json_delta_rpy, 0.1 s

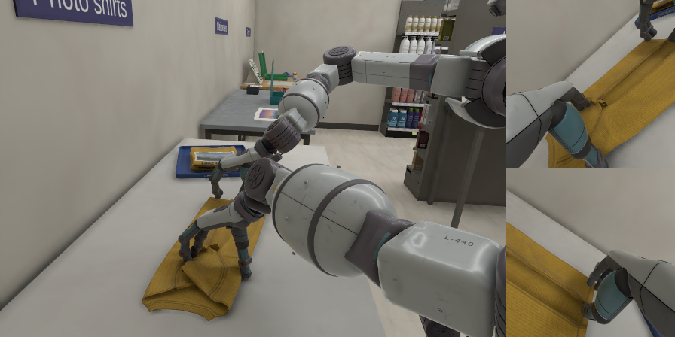R 789 -163 38, 19 -1 -98, 98 -5 19, 40, tips 21 28 153, 30 88 154, 6 88 154. L 765 150 21, 5 2 -100, -96 28 -4, 118, tips 21 11 152, 30 -126 155, 5 -127 155. Base. Camera 643 790 494, 7 -93 -36, -100 -9 3

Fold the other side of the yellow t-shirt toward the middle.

{"right": {"position": {"x": -1.5, "y": 0.2, "z": 5.3}, "rotation": {"roll": -0.2, "pitch": 0.9, "yaw": 1.0}}, "left": {"position": {"x": 0.1, "y": 0.2, "z": 6.5}, "rotation": {"roll": -0.3, "pitch": 0.2, "yaw": -0.5}, "grip": 0.98}}
